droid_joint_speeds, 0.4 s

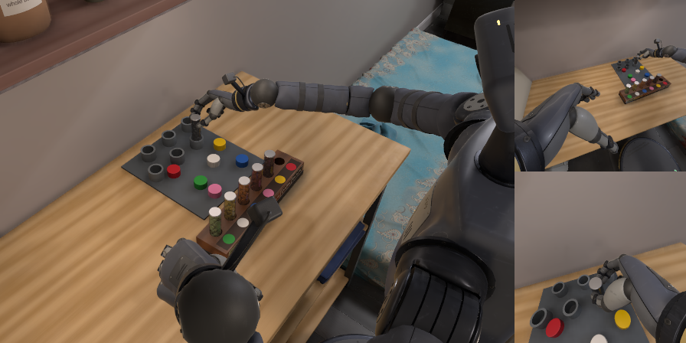R joints 51 37 -53 76 31 -41 93, 743 -228 99, 43 56 -71, 80 -60 0, 24, tips 15 28 124, 24 67 125, 6 67 124, -10 41 65, -21 39 58. L joints 2 73 44 133 109 -92 50, 334 286 363, -12 -50 -86, -99 10 8, 96, tips 15 12 123, 21 -106 124, 4 -106 125, -13 -107 122, -28 -104 102. Torso joints 691. Base. Camera 144 569 907, 32 -63 -71, -87 -50 5

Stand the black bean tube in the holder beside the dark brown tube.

[0.03, 0.02, 0.01, 0.04, 0.03, -0.05, -0.02, 0.91, 0.000, 0.000, 0.000, -0.001, -0.004, -0.001, 0.001, -0.002, 0.000, 0.000, 0.000, -0.006, 0.001, 0.000, -0.003, 0.00, 0.00, 0.00, 0.00, 0.00, 0.00, 0.00, 0.00, 0.000, 0.000, 0.000, 0.000, 0.000, 0.000, 0.000, 0.000, 0.000, 0.000, 0.000, 0.000, 0.000, 0.000, 0.000, 0.000, 0.000, 0.000, 0.000]
